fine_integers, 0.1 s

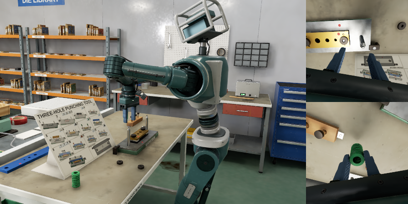R 554 -200 127, 3 1 -100, -58 82 -1, 31. L 378 110 173, 0 0 -100, 27 96 0, 52. Base. Camera -210 1334 561, 34 -92 -21, -94 -35 2
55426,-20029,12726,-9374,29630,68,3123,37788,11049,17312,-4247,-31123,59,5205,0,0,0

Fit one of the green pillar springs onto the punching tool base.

51251,-18412,15340,-12718,28445,250,0,38227,17007,17740,-2256,-31331,-32,5205,-2,0,0
